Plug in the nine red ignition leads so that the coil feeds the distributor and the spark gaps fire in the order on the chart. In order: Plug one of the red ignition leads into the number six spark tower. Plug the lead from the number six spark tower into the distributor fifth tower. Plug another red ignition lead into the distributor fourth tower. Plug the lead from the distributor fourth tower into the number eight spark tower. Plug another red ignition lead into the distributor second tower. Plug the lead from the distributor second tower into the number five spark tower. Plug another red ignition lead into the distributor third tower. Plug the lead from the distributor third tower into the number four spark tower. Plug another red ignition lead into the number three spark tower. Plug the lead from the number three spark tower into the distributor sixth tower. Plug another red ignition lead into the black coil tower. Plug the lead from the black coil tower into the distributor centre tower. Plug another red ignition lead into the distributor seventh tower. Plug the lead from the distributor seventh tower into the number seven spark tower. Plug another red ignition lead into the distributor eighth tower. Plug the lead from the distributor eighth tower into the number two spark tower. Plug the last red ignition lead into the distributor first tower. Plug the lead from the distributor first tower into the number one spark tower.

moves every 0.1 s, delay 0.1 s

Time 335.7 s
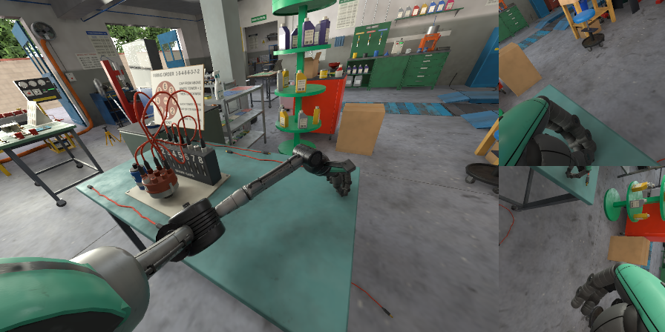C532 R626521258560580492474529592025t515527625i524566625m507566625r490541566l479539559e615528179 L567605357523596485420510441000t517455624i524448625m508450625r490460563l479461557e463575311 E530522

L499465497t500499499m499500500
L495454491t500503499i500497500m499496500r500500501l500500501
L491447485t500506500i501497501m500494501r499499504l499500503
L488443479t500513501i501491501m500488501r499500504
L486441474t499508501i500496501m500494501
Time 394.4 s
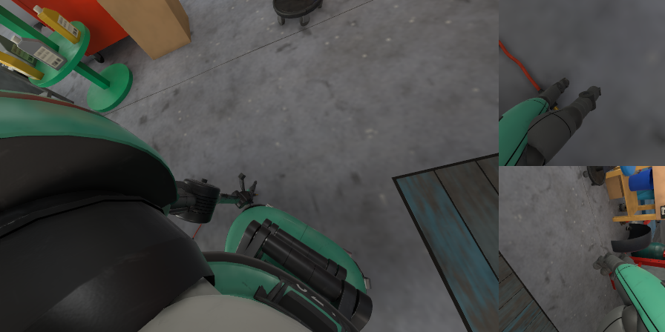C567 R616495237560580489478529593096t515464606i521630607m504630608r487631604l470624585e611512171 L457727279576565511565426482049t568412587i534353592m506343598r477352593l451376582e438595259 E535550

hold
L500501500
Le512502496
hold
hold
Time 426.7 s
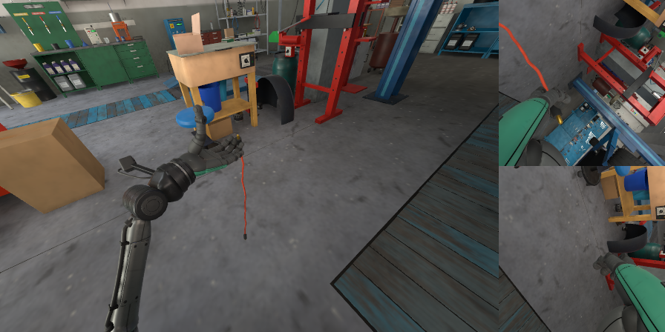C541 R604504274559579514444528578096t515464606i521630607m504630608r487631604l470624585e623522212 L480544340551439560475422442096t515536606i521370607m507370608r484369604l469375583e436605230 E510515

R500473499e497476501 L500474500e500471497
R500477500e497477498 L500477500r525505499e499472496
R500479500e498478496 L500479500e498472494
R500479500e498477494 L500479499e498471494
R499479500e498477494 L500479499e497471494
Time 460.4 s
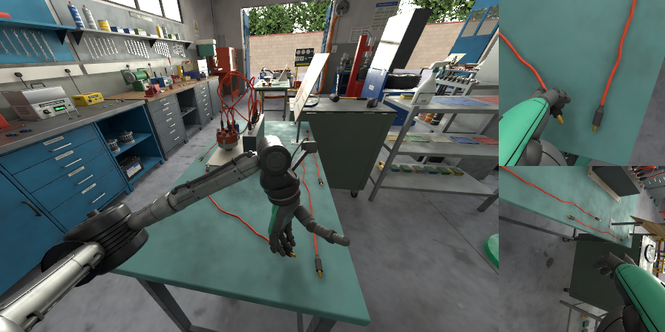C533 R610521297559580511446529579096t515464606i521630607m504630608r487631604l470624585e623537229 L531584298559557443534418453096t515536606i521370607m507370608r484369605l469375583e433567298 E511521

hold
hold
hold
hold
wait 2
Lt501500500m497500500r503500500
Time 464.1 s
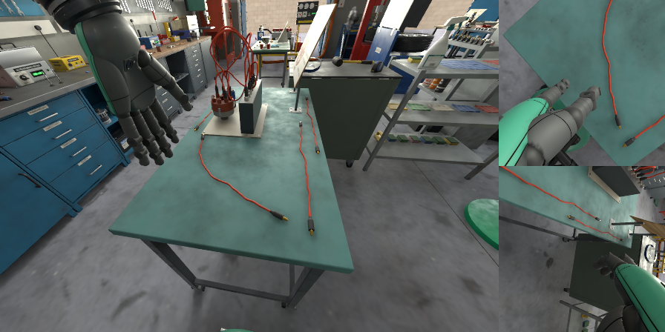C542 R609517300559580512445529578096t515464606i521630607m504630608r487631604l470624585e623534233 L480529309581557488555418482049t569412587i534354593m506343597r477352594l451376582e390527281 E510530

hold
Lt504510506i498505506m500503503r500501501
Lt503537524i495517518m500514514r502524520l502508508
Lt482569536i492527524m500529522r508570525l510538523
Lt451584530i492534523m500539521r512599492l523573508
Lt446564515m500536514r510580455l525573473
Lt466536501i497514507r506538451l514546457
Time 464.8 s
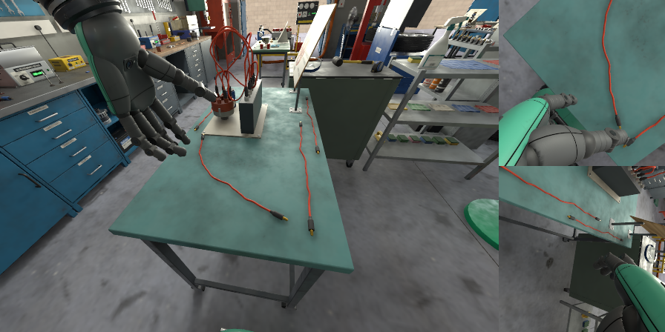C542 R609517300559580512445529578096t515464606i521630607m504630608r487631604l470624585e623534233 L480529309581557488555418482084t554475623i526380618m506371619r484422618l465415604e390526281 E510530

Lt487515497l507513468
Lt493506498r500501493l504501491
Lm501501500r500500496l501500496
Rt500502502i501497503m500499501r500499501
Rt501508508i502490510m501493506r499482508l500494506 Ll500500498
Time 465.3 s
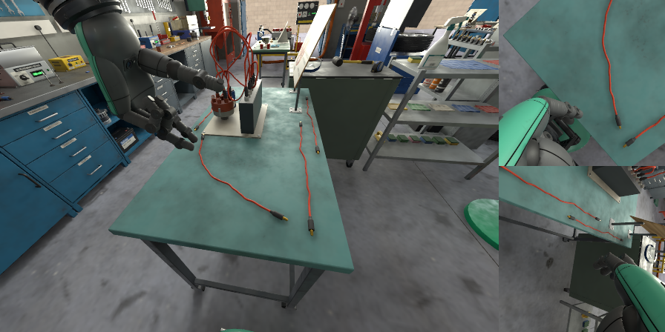C542 R609517300559580512445529578096t515464606i521630607m504630608r487631604l470624585e623534233 L480529309581557488555418482096t517512623i524394624m506393625r490460569l479462562e390526281 E510530

Rt501515513i502482515m501486512r500435504l503460520
Rt500521513i502483512m502482513r502418477l507426504
Ri501487507m501488509r503434453l508425470
Rt500510505i501491504m501490506l505458456 Ll500499500
Rm500493504l502488469
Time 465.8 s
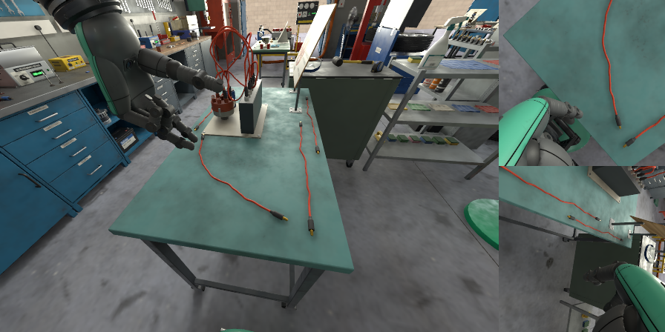C542 R609517300559580512445529578096t515481620i523611622m506615621r488555598l475564602e623534233 L480529309581557488555418482096t515512623i524394624m507393625r490460567l479462560e390526281 E510530

Rm500495502l501499492
R500498500501500500500t500508502i500497501m500495501l501500496 L500498500t500497501i500505501m500503500
R500487499504500501500t500513501i500491501m500491500e501492496 L500487500502502499500t500492501i500511501m500509500
R498476501508499503500t500516501i500488501m500488500e501485494 L499475501506505497500t500488501i500514501m500512500
R486478511512500509500t500512500i500488500m500488500e500490498 L493470505512509496500t500489500i500512500m500512500
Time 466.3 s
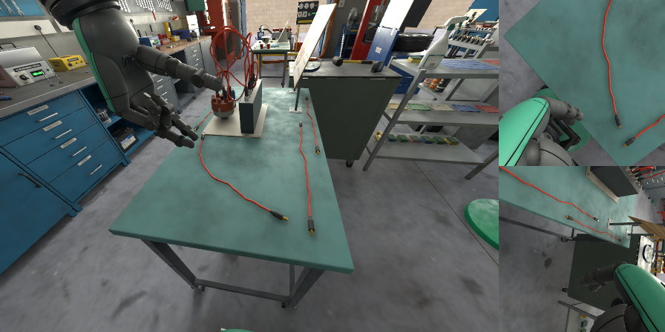C542 R608515300559580514445527579093t515494624i524602626m506603625r490540567l479539561e623533232 L480527309581557488554418481095t515509624i523400625m507397625r490460567l479461560e391526282 E510530

R472488523514502514500t499511500i500490500m500488500e498497506 L487472511517514496500t500489500i500511500m500512500
R461507530510504516500t499513500i500489500m500488500 L481480516519517498500t500488500i500511500m500512500
R456522531504505515500t500513500i500489500m500488500 L477488518519517501500t500486500i500511500m500512500
R454532530500505515500t500511500i500489500m500488500 L474493518519517504500t500488500i500511500m500512500
R454535526498506514500t500509500i500488500m500488500 L472495516518517507500t500489500i500512500m500512500
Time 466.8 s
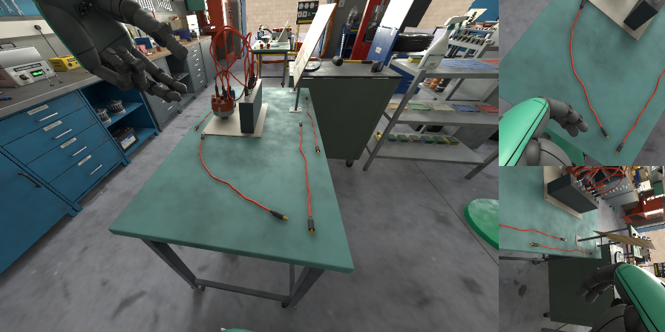C542 R593514312541587526446500584054t515515625i524583626m506584625r490540566l479539560e622532236 L473515315580557484541427446057t515490624i523419626m507416625r490460567l479461560e388525279 E510530

R455537523497506513500t500509500i500488500m500488500 L470496516518517509500t500490500i500511500m500512500
R455539521497506513500t500501499i500497499m500498499r500500499 L469498515517518510500t500491500i500506500m500505500
R456540520496506513500t501515496i499492498m500493498r500501498l500500498 L467499515516518511500t500497500i500504500m500505500
R456540519496506513500t500502500i500496500m500496500r500501500l501500500 L465499514515517512500t500497500m500504500
R456541518496506512500t501508498i499495499m500495499r500500499l500500499 L464500513515517513500i500502500m500502500
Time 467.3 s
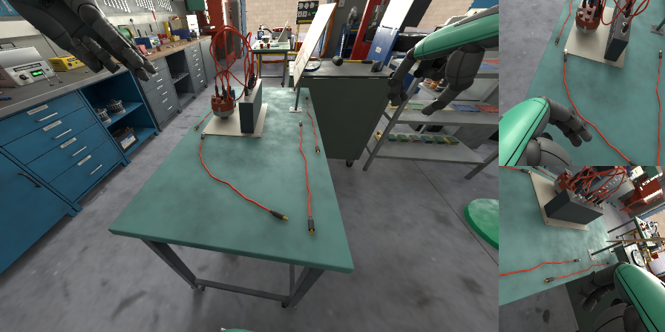C542 R568534324521596517457494590030t515526623i524570625m506571624r490540566l479539559e617540248 L456514324564574480527454415029t515476624i523433626m507430625r490460567l479461560e384527274 E510530

R458540516496506512500t502518495i499490498m500490497r500500498l500500498 L463500512515517514500t501490498i500505499m500504499r500500498l500500498e492499488
R467531511497505510500t500499500i500499500m500499500r500500501l500500501 L462499511514517515500t500499500i500500499m500501500r500500499l501500500e493498488
R478520507499503506500t500506499i500496500m500496500r500500499l501500499 L463499509512516516500t500499500i500499500
R489509503500501503500t499487504i501506502m500505503r500500502l500500502 L471500507510513513500t500503501r500500501l500500501
Rl500500501 L480500504507508508500
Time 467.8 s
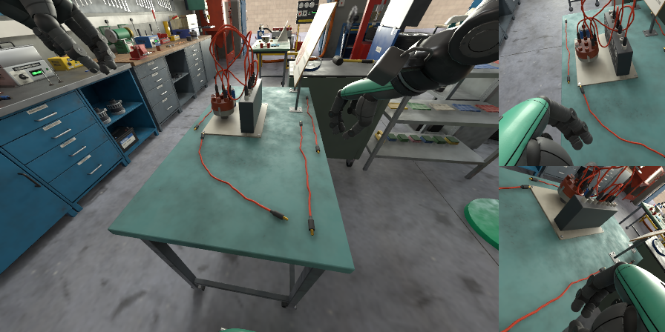C542 R549551332504599510467492594012t516536622i523562624m506563624r490540565l479539559e610549256 L436514331537592485506482402022t515472624i523435625m507434625r490460566l479461559e381527268 E510530

R500500500 L490500502503504504500
hold
hold
hold
hold
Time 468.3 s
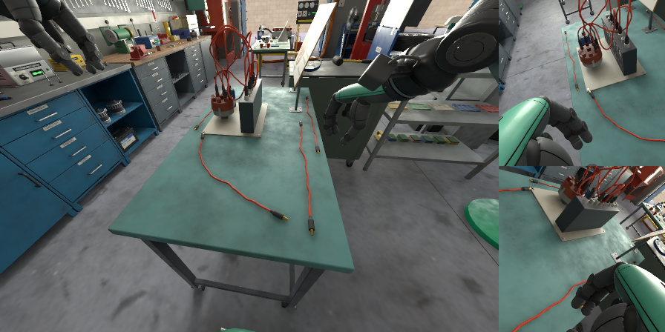C542 R548552332503599510467492594024t515528624i524566626m506566626r490540566l478539560e610549256 L430515332529595488500488401024t515473624i523434625m507434625r490460566l478461560e380527266 E510530

B499503499
B498508497
B496513494
B495519491
B493524489
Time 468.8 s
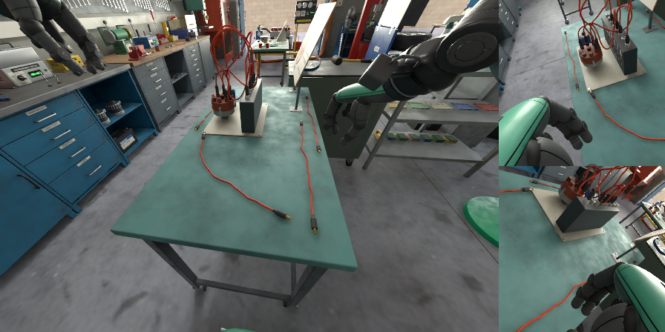C542 R548552332503599510467492594024t515528624i524566626m506566626r490540566l478539560e609549256 L430515332529595488500488401024t515473624i523434625m507434625r490460566l478461560e379527266 E510530

B492529487
B490534485
B490539482
B489543481
B487546480
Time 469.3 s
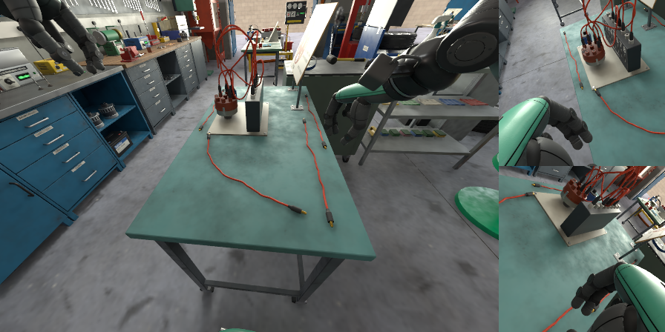C542 R548552332503599510467492594024t515528624i524566626m506566626r490540566l478539560e611549257 L430515332529595488500488401024t515473624i523434625m507434625r490460566l478461560e381527266 E510530

B486549478
B486552476
B486555475
B485556475
R499500500 B485557475
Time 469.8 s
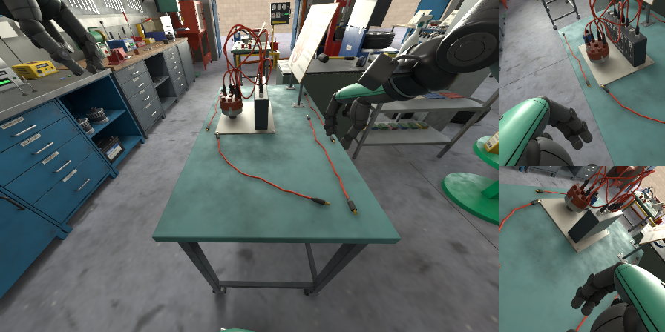C542 R548552332503599510467492594024t515528624i524566626m506566626r490540566l478539560e612549257 L430515332529595488500488401024t515473624i523434625m507434625r490460566l478461560e382527266 E510530

B485557475
B485557474
B485556475
B485554476
B486552477
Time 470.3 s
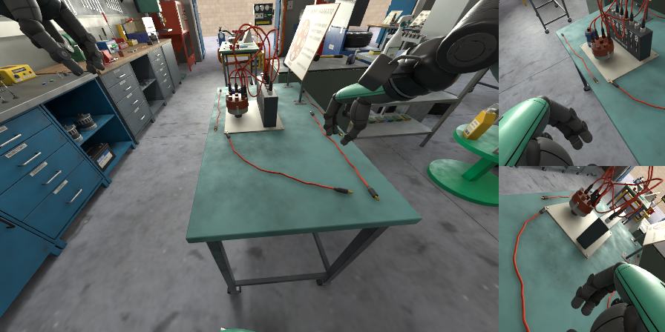C542 R548552332503599510467492594024t515528624i524566626m506566626r490540566l478539560e612549257 L430515332529595488500488401024t515473624i523434625m507434625r490460566l478461560e382527266 E510530

B487550477
B488547478
B488543480
B489540483
B490536485
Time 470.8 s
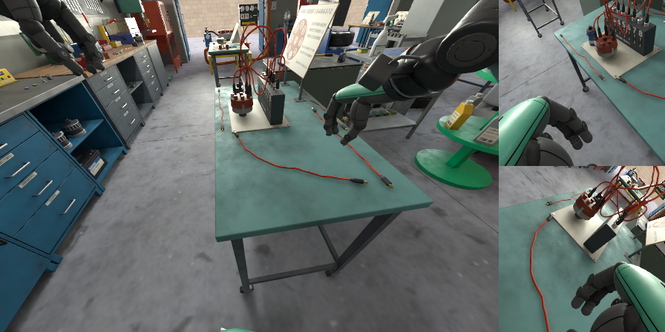C542 R548552332503599510467492594024t515528624i524566626m506566626r490540566l478539560e612549257 L430515332529595488500488401024t515473624i523434625m507434625r490460566l478461560e382527266 E510530

B491530486
B493525488
B495520491
L502499500 B496515494
B497509496
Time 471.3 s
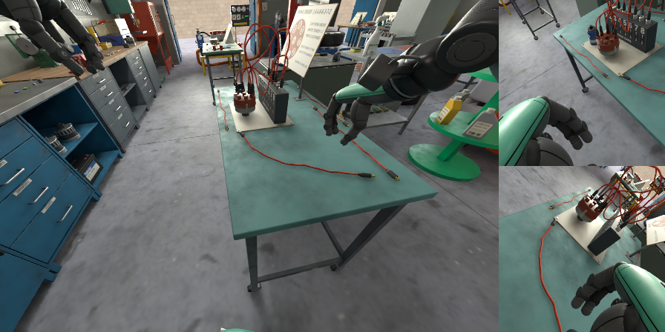C542 R548552332503599510467492594024t515528624i524566626m506566626r490540566l478539560e611549256 L430515332529595488500488401024t515473624i523434625m507434625r490460566l478461560e380527266 E510530

hold
B500505497
B500511492
B501519485
B501527480
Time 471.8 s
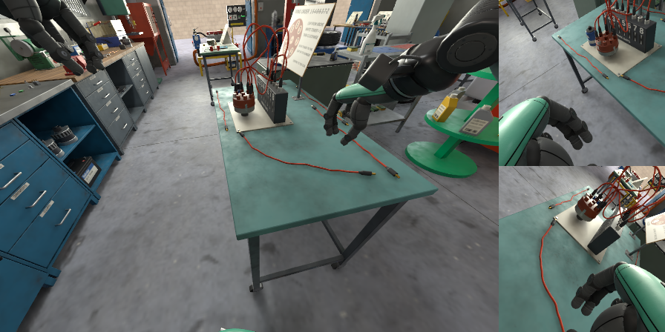C542 R548553332503599510467492594024t515528624i524566626m506566626r490540566l478539560e609549256 L430514332529595488500488401024t515473624i523434625m507434625r490460566l478461560e379527266 E510530

B501534475
B502540470
B503546465
B503552461
B503557458
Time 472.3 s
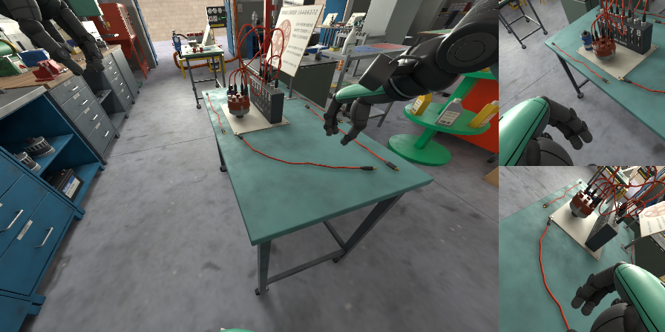C542 R548552332503599510467492594024t515528624i524566626m506566626r490540566l478539560e611549257 L430514332529595489500488401024t515473624i523434625m507434625r490460566l478461560e381527264 E510530

B503560455
B504563453
B504564452
B504565452
B504565452
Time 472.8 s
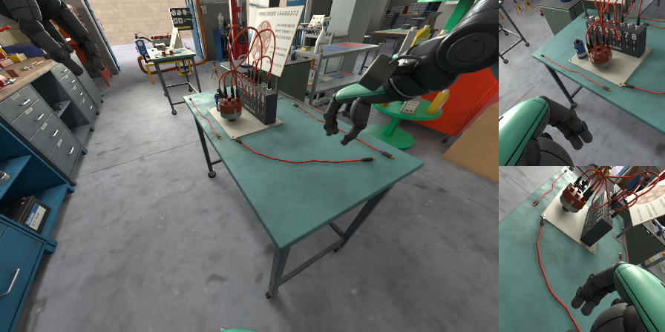C542 R548552332503599510467492594024t515528624i524566626m506566626r490540566l478539560e612549257 L430515332529595488500488401024t515473624i523434625m507434625r490460566l478461560e382527264 E510530

B504564453
B503561454
B503557457
B503553460
B503549464
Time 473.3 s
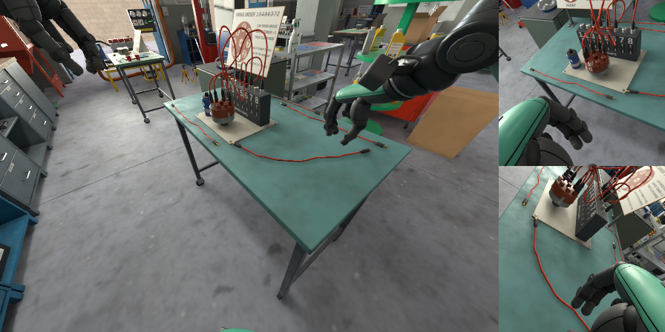C542 R548552332503599510467492594024t515528624i524566626m506566626r490540566l478539560e610549256 L430515332529595488500488401024t515473624i523434625m507434625r490460566l478461560e380527267 E510530

B502543468
B501536473
B501529478
B501522484
B500514490
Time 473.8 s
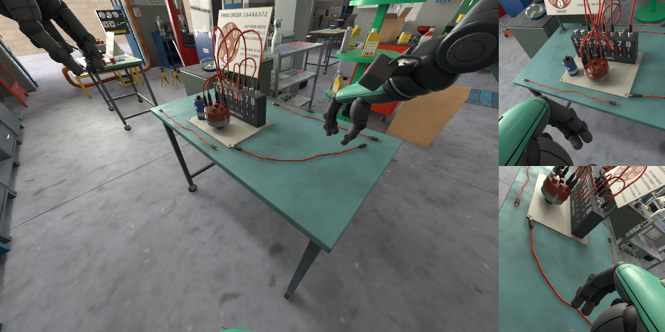C542 R548552332503599510467492594024t515528624i524566626m506566626r490540566l478539560e611549256 L430515332529595488500488401024t515473624i523434625m507434625r490460566l478461560e381527266 E510530

B500507495
B501505497
B503510495
B506519492
L496502502500500500500 B509528489
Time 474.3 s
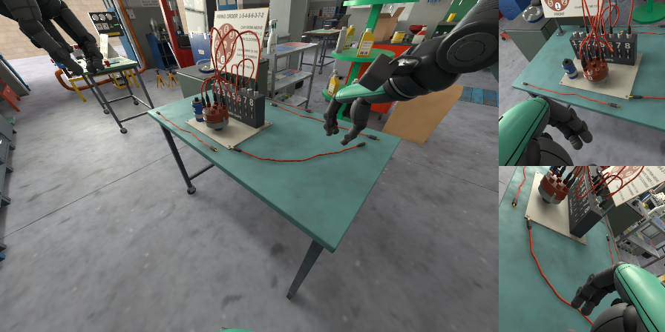C542 R548552332503599510467492594024t515528624i524566626m506566626r490540566l478539560e609549256 L430514332529595489500488401024t515473624i523434625m507434625r490460566l478461560e379527266 E510530

B511535485
B514542481
B516549479
B518555476
B519559474
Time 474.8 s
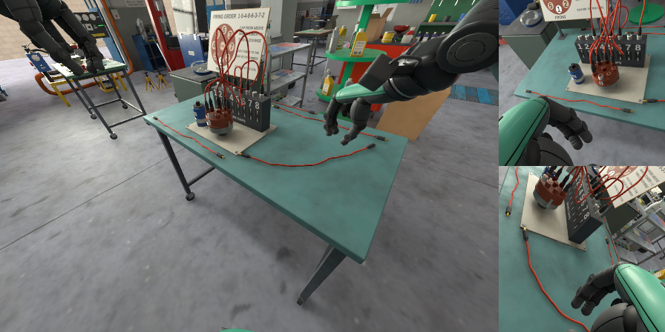C542 R548552332503599510467492594024t515528624i524566626m506566626r490540566l478539560e611549256 L430514332528595489500488401024t515473624i523434625m507434625r490460566l478461560e381527264 E510530

B521563472
B522566471
B522568470
B522569470
B522568470
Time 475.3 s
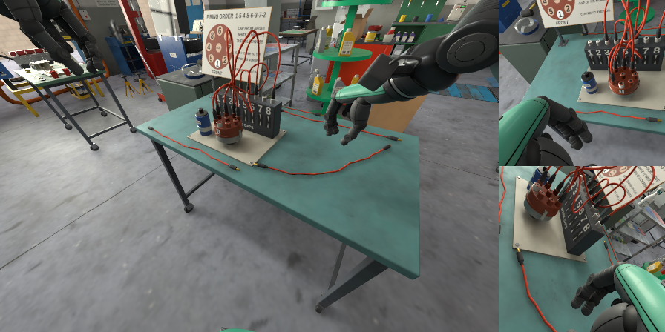C542 R548552332503599510467492594024t515528624i524566626m506566626r490540566l478539560e613549255 L430515332529595489500488401024t515473624i523434625m507434625r490460566l478461560e382527264 E510530

B522567471
B521564473
B520560474
B518555476
B516550478
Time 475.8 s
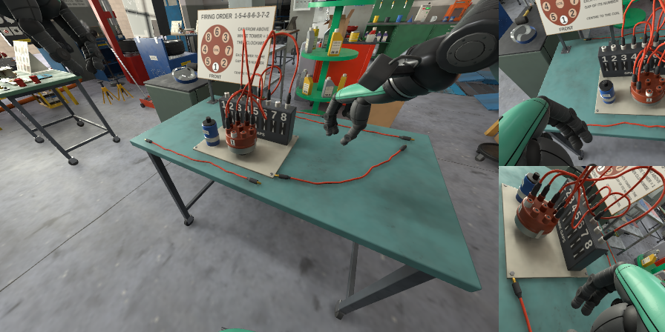C542 R548552332503599510467492594024t515528624i524566626m506566626r490540566l478539560e612549255 L430515332529595488500488401024t515473624i523434625m507434625r490460566l478461560e382527264 E510530

B514544481
B512536484
B509528488
B506520491
B503512495
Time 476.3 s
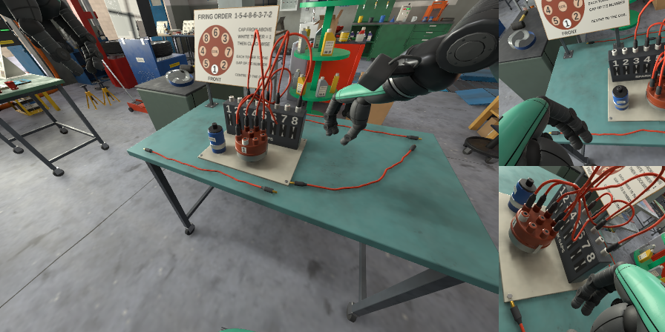C542 R548552332503599509467492594024t515528624i524566626m506566626r490540566l478539560e611549255 L430515332529595488500488401024t515473624i523434625m507434625r490460566l478461560e381527265 E510530

hold
hold
hold
hold
hold
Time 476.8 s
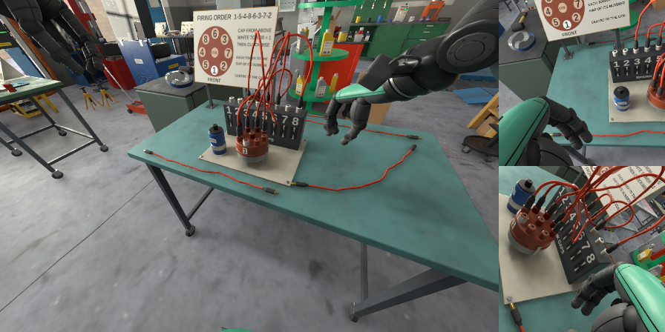C542 R548552332503599510467492594024t515528624i524566626m506566626r490540566l478539560e609549256 L430515332529595489500488401024t515473624i523434625m507434625r490460566l478461560e379527267 E510530

hold
L500499499
hold
hold
hold
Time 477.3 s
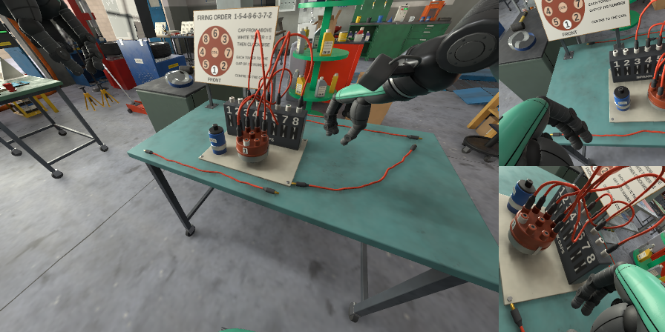C542 R548552332503599510467492594024t515528624i524566626m506566626r490540566l478539560e610549256 L430515332529595489500488401024t515473624i523434625m507434625r490460566l478461560e380527267 E510530

E499499
E489491
E471477
E458466
E461469
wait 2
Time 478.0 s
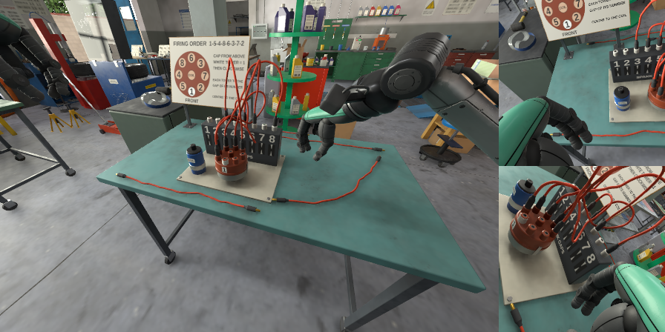C537 R536554336502599510457492590024t515528624i524566626m506566626r490540566l478539560e606551267 L419516323530595492511488401024t515473624i523434625m507434625r490460566l478461560e376529252 E503525

hold
hold
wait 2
R500498500
R500488500501501501500
R500481500502504503500
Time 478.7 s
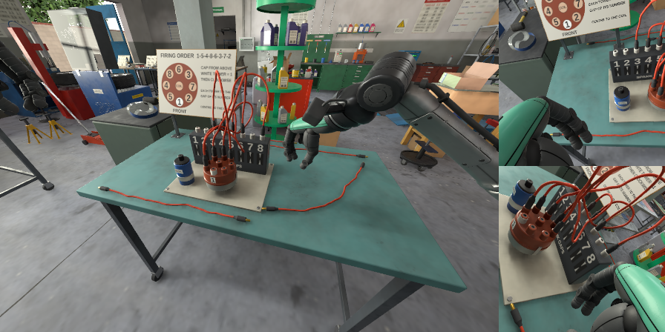C534 R529555338501599510451492587024t515528624i524566626m506566626r490540566l478539560e603552273 L413518317530595494517488402024t515473624i523434625m507434625r490460566l478461560e375530244 E500522

R500495500500510506500
R500518501498516509500
R500539503496517510500
R500551502496516509500
R498557500496515508500
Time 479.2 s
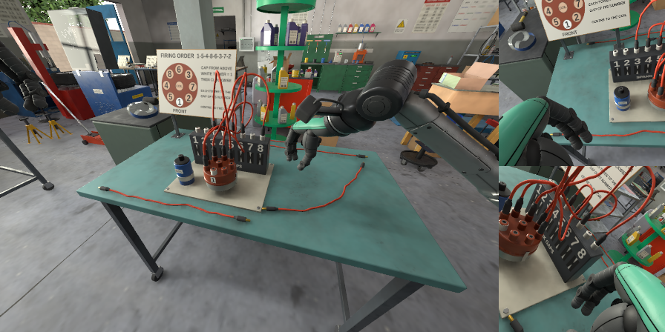C534 R529556338493599510468488594024t515528624i524566626m506566626r490540566l478539560e604555271 L413518318530595494517488402024t515473624i523434625m507434625r490460566l478461560e375530244 E500522

R498557499497514508500
R496556498498513508500e504521483
R495554498500512508500e503520484
R494542498501509507500
R495528498501506505500
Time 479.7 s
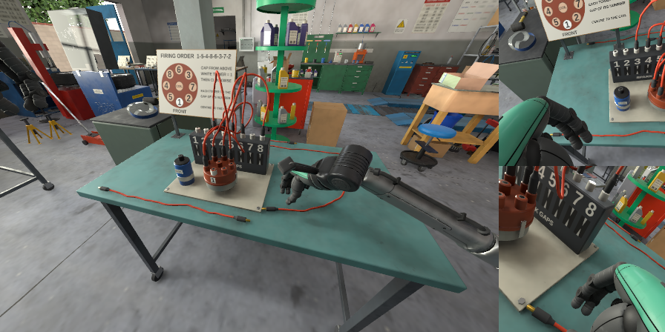C534 R527589339478597508497491600024t515528624i524566626m506566626r490540566l478539560e606568263 L413518318530595494517488402024t515473624i523434625m507434625r490460566l478461560e375530244 E500522

R497513499
R499505500500501500500
R500500500
hold
R498500501
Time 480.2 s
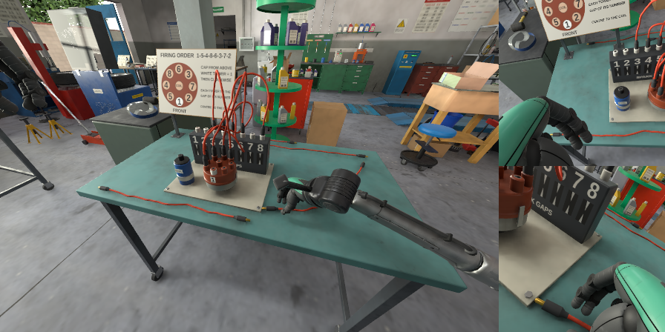C535 R525596338475596510503490599024t515528624i524566626m506566626r490540566l478539560e606571260 L413517317530595494517488402024t515473624i523434625m507434625r490460566l478461560e375530244 E500522

R490501508
R482503513500501500500
R483506510
R490509504
R497509500
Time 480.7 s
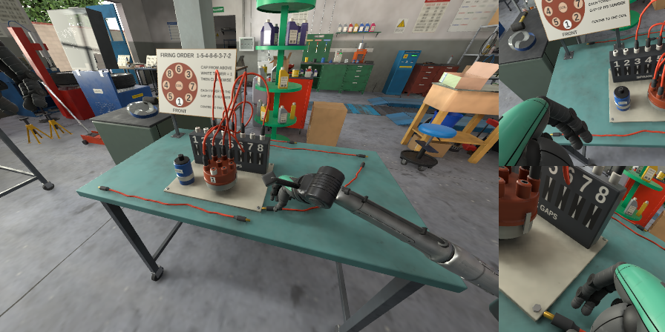C535 R520597342475596510504490599024t515528624i524566626m506566626r490540566l478539560e600574265 L413517317530595494517488402024t515473624i523434625m507434625r490460566l478461560e375530244 E500522

R499509499
R500508499
R499506500
hold
hold
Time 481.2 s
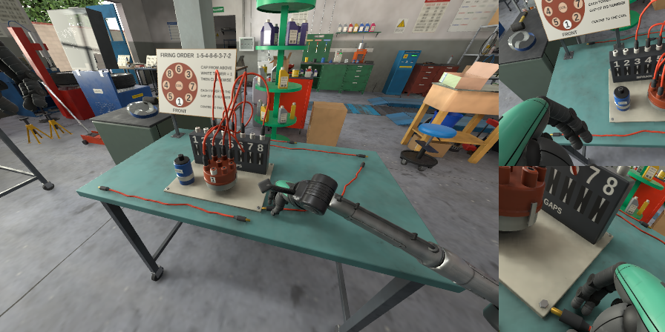C535 R519602342475596511504490599024t515528624i524566626m506566626r490540566l478539560e599575264 L413517317530595494517488402024t515473624i523434625m507434625r490460566l478461560e375530244 E500522

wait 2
R501500500
R500502500
R500505500
R500500500
Rt500499500
hold
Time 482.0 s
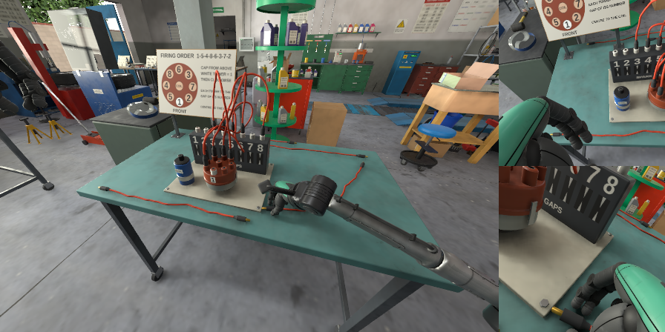C534 R519603342475596511504490599023t516528624i524566626m506566626r490540566l478539560e599576264 L413517317530595494517488402024t515473624i523434625m507434625r490460566l478461560e375530245 E500522

hold
hold
hold
Rt500502500i500497500m500497500
Rt500504500i500495500m500494500
Ri500494500
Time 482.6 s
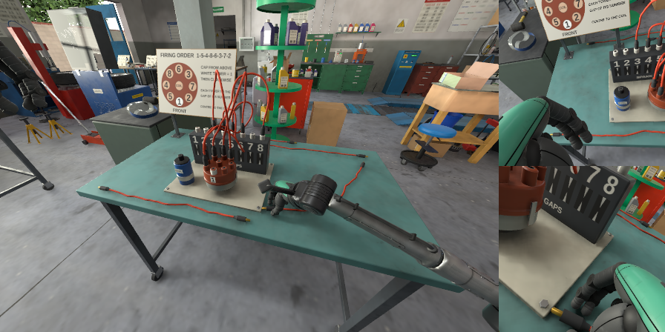C535 R519602342475596511504490599022t515528624i524565626m506565626r490540566l478539560e599576264 L413517317530595494517488402024t515473624i523434625m507434625r490460566l478461560e375530244 E500522

Rt500504500i500494500m500494500
Rt500504500i500494500m500494500
R500500499i500494500m500494500
R500501499t500503499i500497499m500498499
R499502499t501514495i499494497m500494496r500500498l501500498
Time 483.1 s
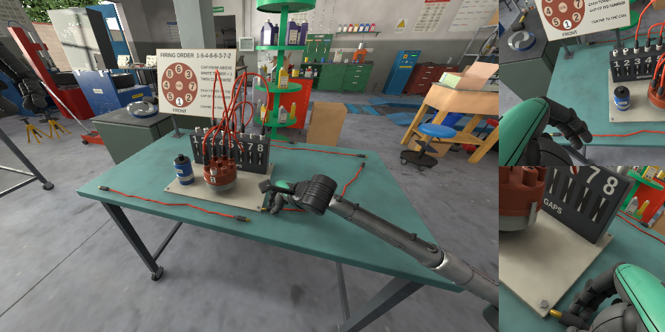C535 R519602342475596511504490599012t515531625i524558626m506558627r490540566l478539560e599576264 L413517317530595494517488402024t515473624i523434625m507434625r490460566l478461560e375530244 E500522

R499503500t502523491i498490495m499490494r500500497
Rt503525490i497488495m499488494l501500497
Rr500500497l501500497
Rr500500497
R500502500r500500497l501500498
